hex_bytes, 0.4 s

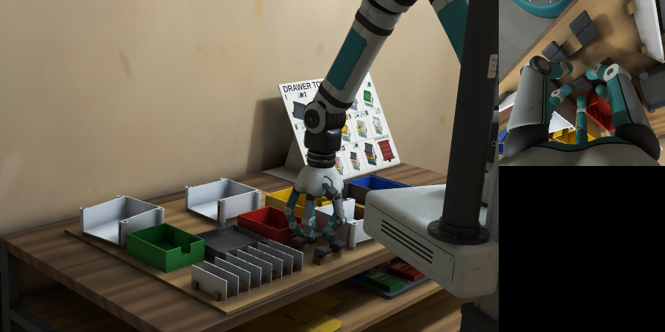R 172 594 1568, 0 100 0, -71 0 71, 53, tips 0 -36 146, 24 -7 147, 20 27 146, -20 27 147, -23 -7 146. Base. Camera 1447, 1 28 96, 100 -5 0

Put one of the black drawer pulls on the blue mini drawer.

7FF7FD81B7F88017FFA5D80080080080080080080980C80F7FF8137F2800800800800800800
